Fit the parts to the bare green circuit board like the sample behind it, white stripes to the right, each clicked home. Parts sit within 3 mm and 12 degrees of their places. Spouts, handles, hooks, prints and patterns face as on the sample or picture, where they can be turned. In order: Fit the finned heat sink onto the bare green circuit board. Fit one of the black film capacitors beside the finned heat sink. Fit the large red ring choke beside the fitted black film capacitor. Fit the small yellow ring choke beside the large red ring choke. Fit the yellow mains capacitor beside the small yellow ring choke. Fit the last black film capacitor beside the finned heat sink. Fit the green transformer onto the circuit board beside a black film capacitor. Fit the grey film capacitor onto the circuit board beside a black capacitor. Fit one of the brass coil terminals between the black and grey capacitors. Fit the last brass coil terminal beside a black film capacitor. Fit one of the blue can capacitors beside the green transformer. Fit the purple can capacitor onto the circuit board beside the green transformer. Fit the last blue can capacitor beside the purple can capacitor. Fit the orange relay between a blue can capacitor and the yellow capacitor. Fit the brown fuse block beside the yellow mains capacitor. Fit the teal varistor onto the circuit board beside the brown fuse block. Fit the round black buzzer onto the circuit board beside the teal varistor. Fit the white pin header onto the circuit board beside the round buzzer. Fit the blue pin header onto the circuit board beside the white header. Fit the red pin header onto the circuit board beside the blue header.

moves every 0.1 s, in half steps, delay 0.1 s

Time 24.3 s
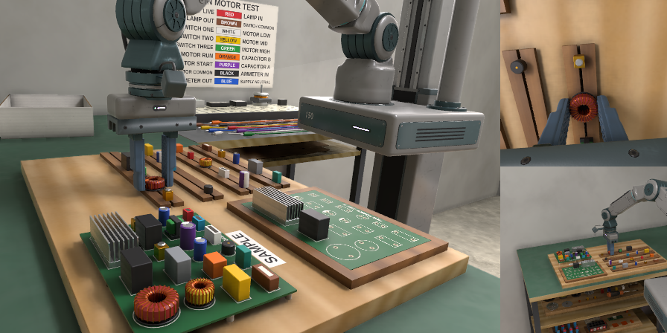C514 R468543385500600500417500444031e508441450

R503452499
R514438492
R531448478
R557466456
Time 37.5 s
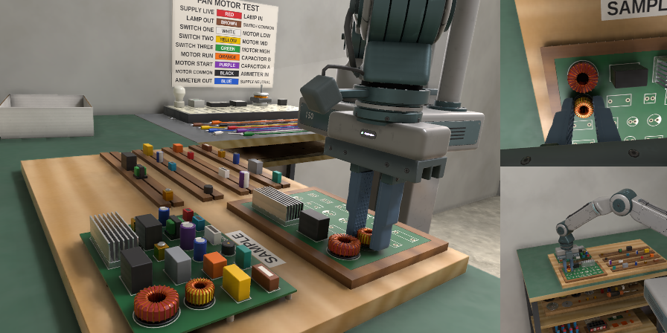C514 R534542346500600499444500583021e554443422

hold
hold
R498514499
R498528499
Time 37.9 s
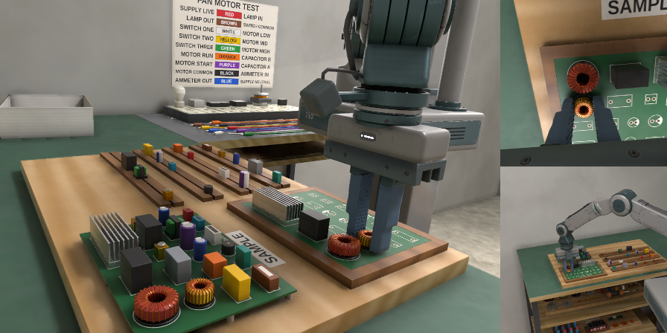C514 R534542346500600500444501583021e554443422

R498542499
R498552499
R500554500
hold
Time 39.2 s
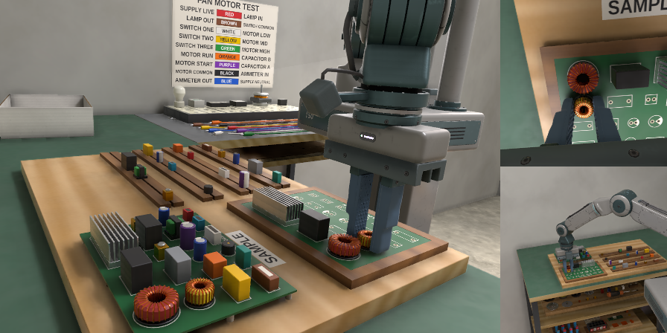C514 R534543346500600499444501583021e554443422

R499500502
hold
hold
R499500502500500500510
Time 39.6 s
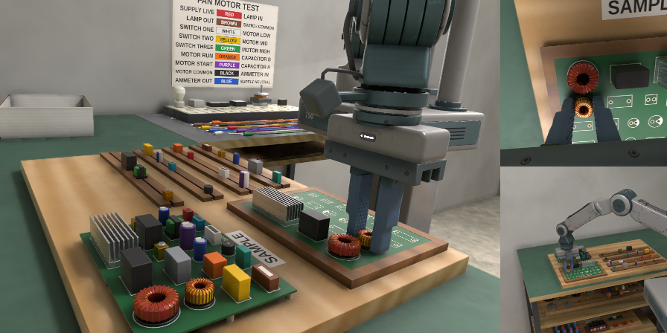C514 R534543346500600499444501583021e554443422

hold
hold
hold
hold
hold
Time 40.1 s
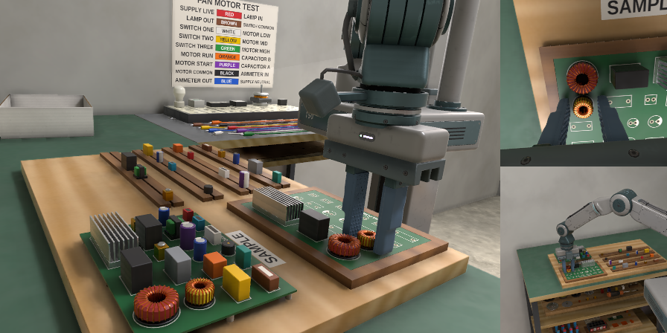C514 R534543346500600499444501583031e554443422

R500478500
R500458500
R498446503
R491452511
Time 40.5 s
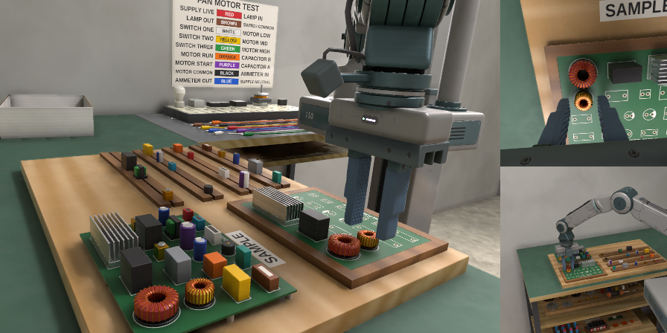C514 R534536346500600499443501582031e554439424

R474466529
R454480550
R437490568
R429496577500500500503
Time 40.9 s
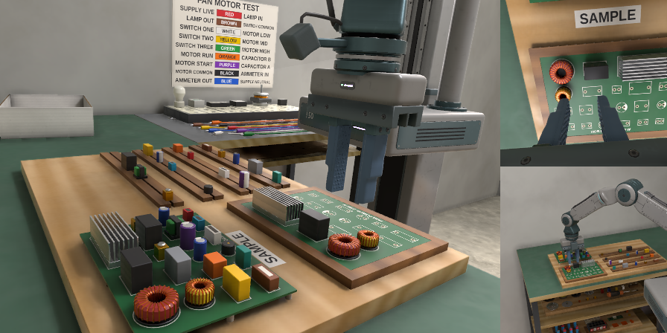C514 R526531355500600499443501582031e550430430

R425498582
R425500582
R425500582
R427500581
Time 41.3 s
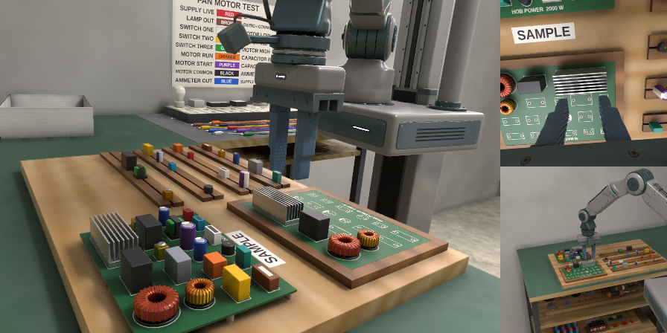C514 R510531372500600499443501582034e542422438

R425498582
R425500582
R425500582
R427500581
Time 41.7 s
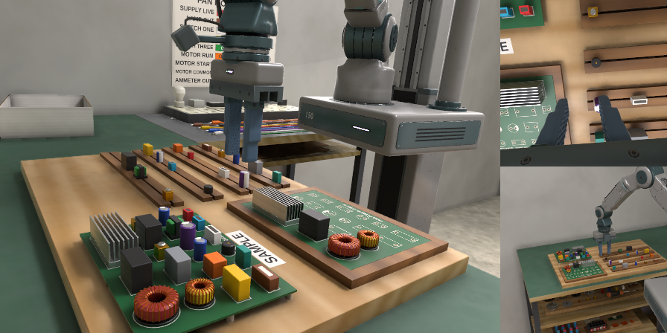C514 R495531389500600499443501582034e534417447

R426498580502500501500
R426500580
R426500580
R427500581
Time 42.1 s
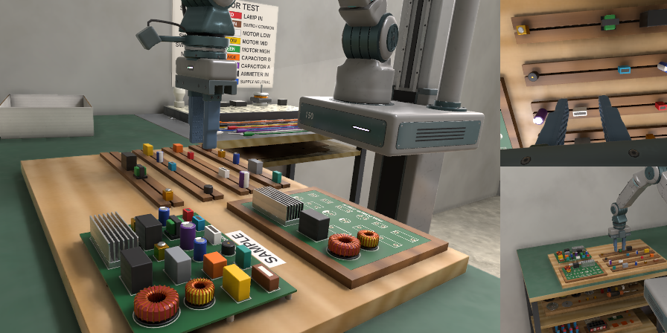C514 R479531405500600500443500582034e526415455

R426498580
R426500580
R428502579
R430504576
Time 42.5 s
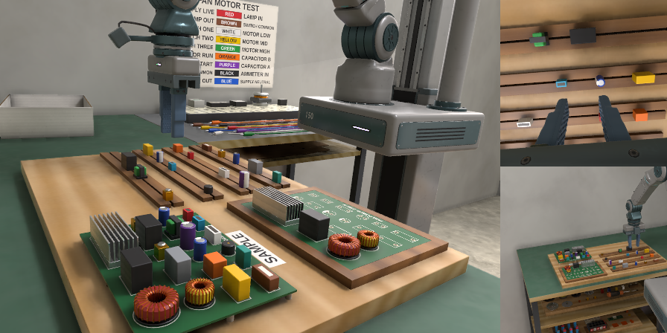C514 R464531422500600500443500582034e518415464

R439508564
R450514552
R470522534
R485524519
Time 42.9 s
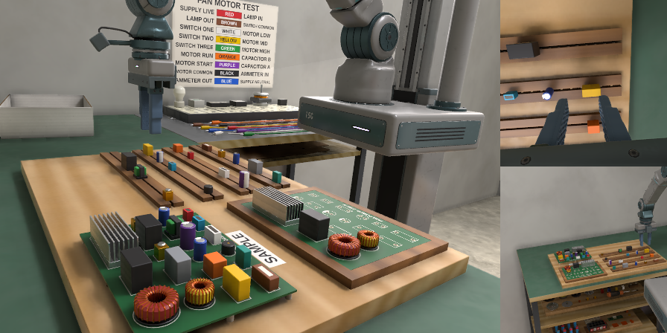C514 R454533433500600500443500582034e512418469

R494516506
hold
R500500500
hold
R500502500
R501518498
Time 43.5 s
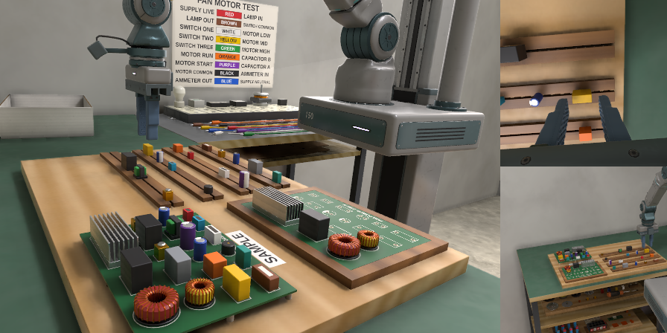C514 R453535434499600500443500582034e511419469

R502534497501502498500
R501540498
R498530499
R500518500
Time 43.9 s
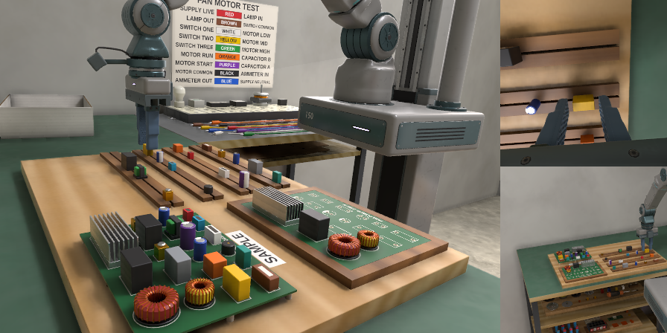C514 R453542433500600500444500583034e508423467

hold
hold
R502500501500500500466
hold
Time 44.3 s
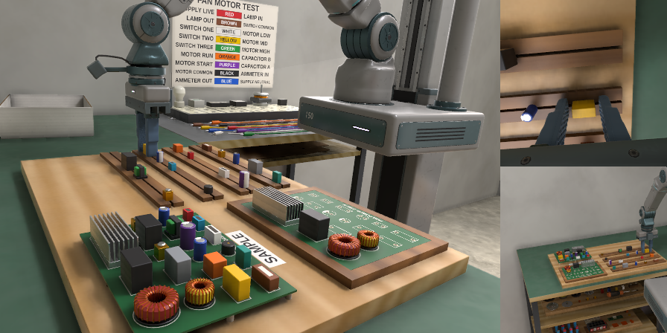C514 R453543433500600500444500583033e508424467

hold
hold
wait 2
R500476500
R505452496
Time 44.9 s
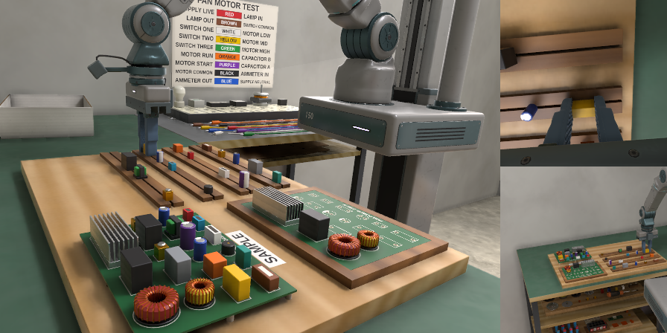C514 R453542433500600500444500583023e509423467

R520438481
R538446464
R559466444
R574484429
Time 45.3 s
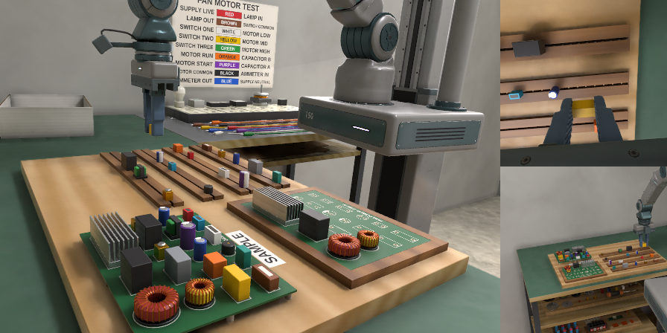C514 R460531427500600500444500583023e516416466

R582496422
R582498420
R583502421
R583502421
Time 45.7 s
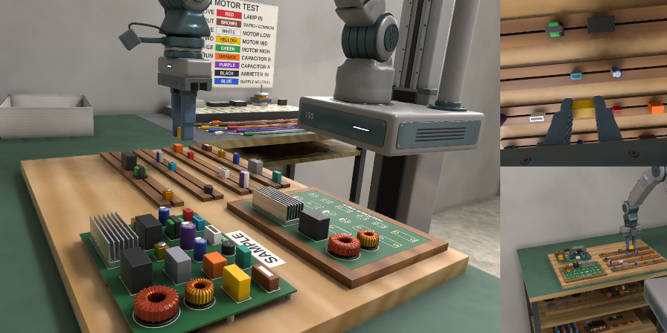C514 R477531410500600500444500583023e525415458

R583500421
R582500420
R582500420
R582500422
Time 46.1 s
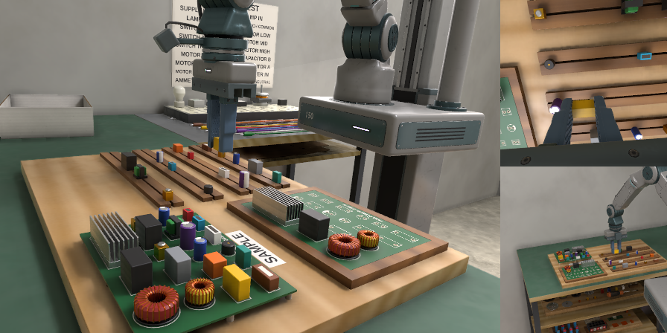C514 R495531393500600500444500583023e534416449

R582498422
R583500421
R582500420499500502500
R583500421
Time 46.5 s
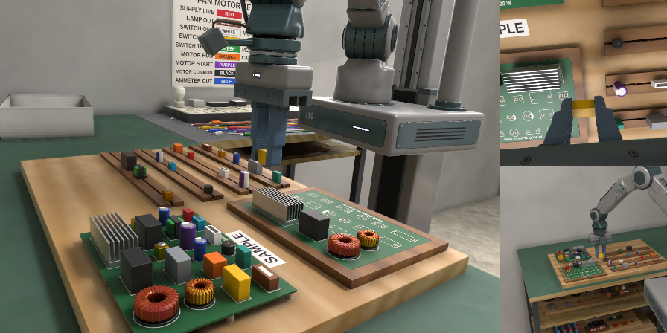C514 R512531377500600500444500583023e543419441

R583500421
R582502422
R577502424
R571502430
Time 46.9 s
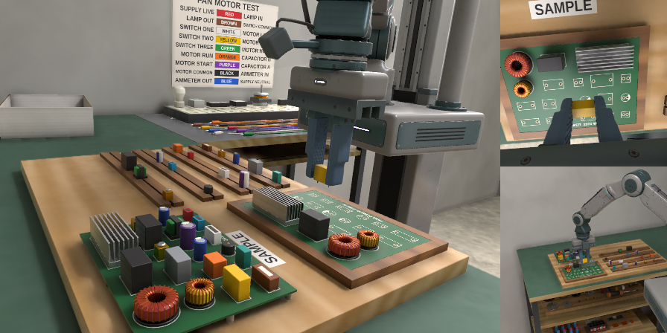C514 R529531361500600500444499583023e552425432

R560506442
R549512454
R533514470
R520514481
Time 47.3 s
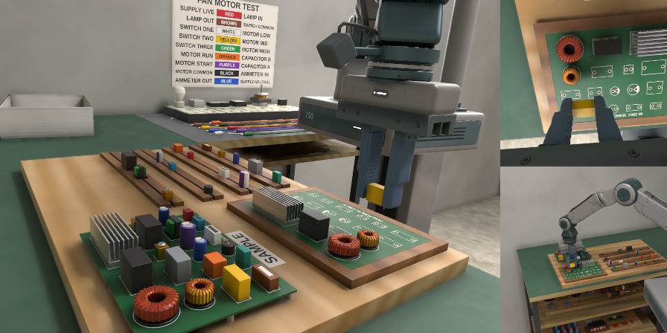C514 R540533351500600500444500583023e557432427

R507510492
R504504497
hold
hold
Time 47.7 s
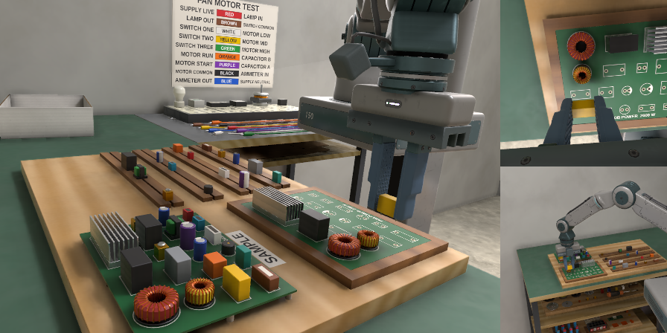C514 R541535350500600500444500583023e557434426

R500510500
R501522498
R504528497
R504524497
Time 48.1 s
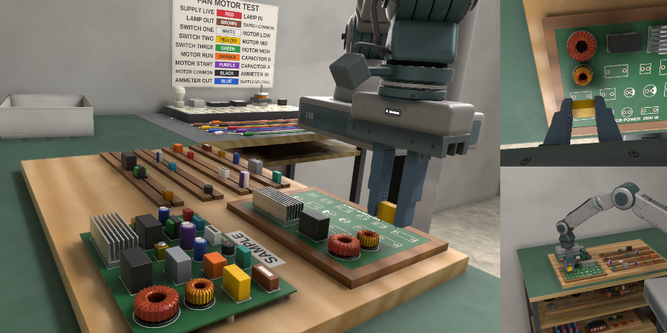C514 R541538349500600500444500583023e557436425

R502520497
R501518498
R500516500
R500510500
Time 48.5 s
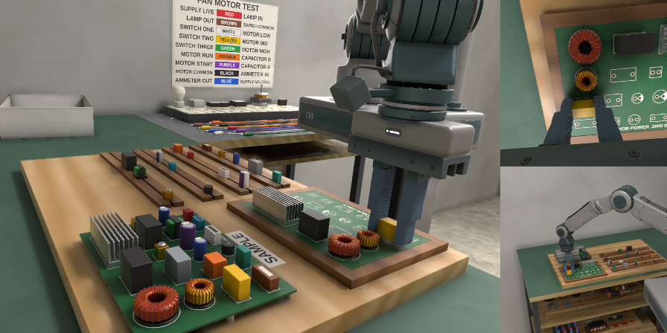C514 R541542349500600500444500583023e557438423

hold
R500504500
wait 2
R499516502
R499528502
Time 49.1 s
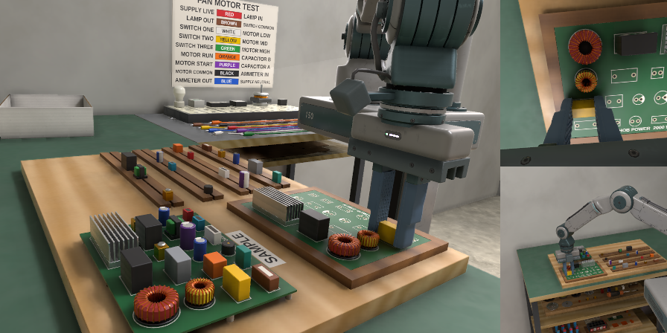C514 R541542349500600500444500583023e557439423

R500538500
R500546500
R500548500
hold
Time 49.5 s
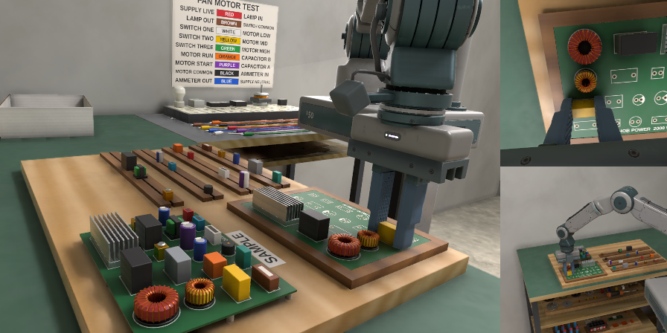C514 R541543349500600500444500583023e557440423

hold
R500526500
R500506500501500498510
R500500500500500500509
hold
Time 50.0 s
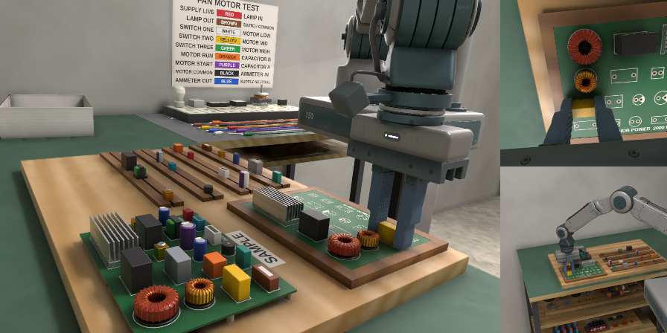C514 R541543349500600500444500583033e557439423

hold
hold
hold
hold
R500478500
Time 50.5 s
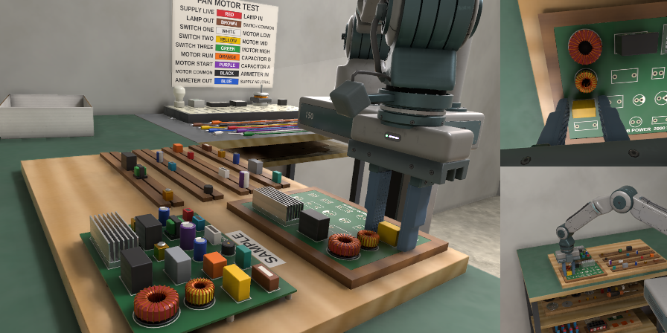C514 R541543349500600500444500583032e557438423

R499456502
R496446503
R489454508
R468466521
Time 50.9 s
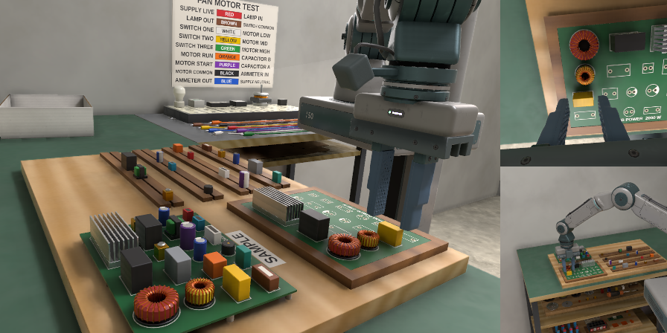C514 R541534349500600499444500583032e557433426

R445478538
R423490551
R413498557501500498508
R410500559
